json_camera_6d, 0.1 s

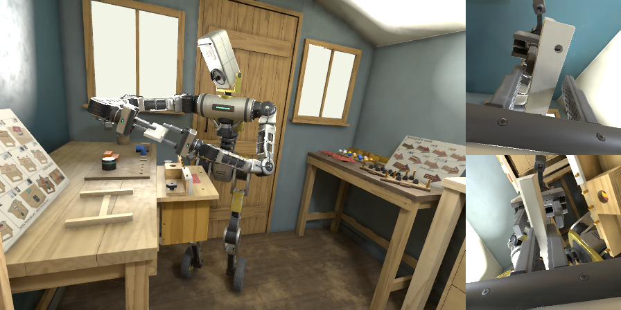R -321 -100 895, 90 38 22, -44 82 36, 11. L -278 -89 903, -90 -38 -23, 44 -82 -35, 52. Base. Camera 1251, 10 -96 -25
{"right": {"position": [-0.321, -0.100, 0.895], "rotation": [0.045, 0.417, -0.908, -0.442, 0.823, 0.356], "gripper": 0.011}, "left": {"position": [-0.278, -0.089, 0.903], "rotation": [0.058, 0.419, -0.906, 0.442, -0.825, -0.353], "gripper": 0.052}, "base": [0.000, 0.000, 0.000]}

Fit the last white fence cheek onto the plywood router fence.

{"right": {"position": [-0.321, -0.100, 0.895], "rotation": [0.046, 0.417, -0.908, -0.441, 0.824, 0.357], "gripper": 0.000}, "left": {"position": [-0.278, -0.089, 0.903], "rotation": [0.057, 0.419, -0.906, 0.442, -0.825, -0.353], "gripper": 0.012}, "base": [0.000, 0.000, 0.000]}
